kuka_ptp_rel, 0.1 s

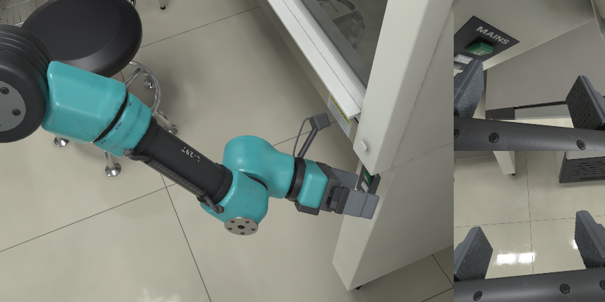R joints -23 56 134 18 -56 153, 518 -34 784, 72 26 -64, 39 -92 6, 94. L joints 8 83 57 -21 -31 37, 938 257 681, 94 -18 -31, 8 -75 66, 94. Camera 765 -130 1444, -4 54 -84, 100 -4 -8

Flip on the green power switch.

L: PTP_REL {A1 -0.04, A2 0.47, A3 -1.24, A4 -0.42, A5 0.73, A6 0.51}
